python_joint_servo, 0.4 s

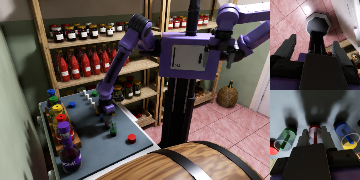R joints 128 -1 -29 112 60 -34 -14, 409 -416 906, 0 0 -100, -69 -72 0, 35. L joints 155 39 65 122 -7 -103 101, 321 103 1239, 0 0 -100, 0 -100 0, 94. Torso joints 824. Base. Camera 1154 -123 1522, -87 -16 -47, -18 98 0
right.servo_j([2.228, -0.010, -0.509, 1.957, 1.055, -0.600, -0.238])
right.gripper.move(0.035)
left.servo_j([2.707, 0.685, 1.130, 2.133, -0.121, -1.791, 1.762])
left.gripper.move(0.094)
torso.move(0.824)
base.move(0.000, 0.000, 0.000)

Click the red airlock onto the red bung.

right.servo_j([2.325, -0.085, -0.608, 1.936, 1.021, -0.801, -0.108])
right.gripper.move(0.020)
left.servo_j([2.707, 0.684, 1.130, 2.132, -0.121, -1.790, 1.762])
